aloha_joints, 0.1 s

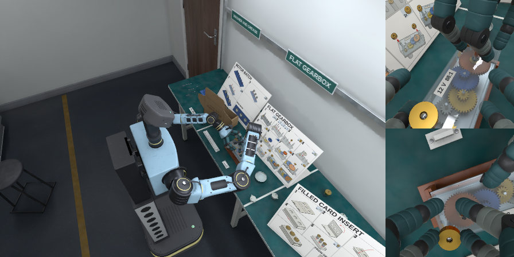R joints 72 14 -67 67 73 -103 -22, 531 -60 98, -12 4 -99, 33 94 0, 10, tips 19 -13 130, 19 13 130, -19 18 131, -19 -18 131. L joints 28 32 -37 102 68 -52 60, 535 23 88, 38 -76 -53, -90 -44 0, 75, tips 19 45 131, 19 -46 131, -19 -40 132, -19 39 132. Torso joints 661. Base. Camera -24 -658 1259, 24 60 -76, 91 -42 -4
[0.496, 0.550, -0.647, 1.787, 1.194, -0.911, 1.046, 0.67, 0.019, 0.045, 0.131, 0.019, -0.046, 0.131, -0.019, -0.040, 0.132, -0.019, 0.039, 0.132, 1.264, 0.237, -1.167, 1.166, 1.282, -1.791, -0.381, 0.09, 0.019, -0.013, 0.130, 0.019, 0.013, 0.130, -0.019, 0.018, 0.131, -0.019, -0.018, 0.131, 0.661, 0.000, 0.000, 0.000]

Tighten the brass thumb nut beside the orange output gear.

[0.489, 0.553, -0.647, 1.799, 1.176, -0.906, 1.066, 0.67, 0.019, 0.046, 0.131, 0.019, -0.046, 0.131, -0.019, -0.025, 0.130, -0.019, 0.026, 0.131, 1.217, 0.258, -1.104, 1.217, 1.246, -1.736, 0.262, 0.00, 0.019, -0.006, 0.128, 0.019, 0.002, 0.126, -0.019, 0.003, 0.126, -0.019, -0.002, 0.125, 0.661, 0.000, 0.000, 0.000]
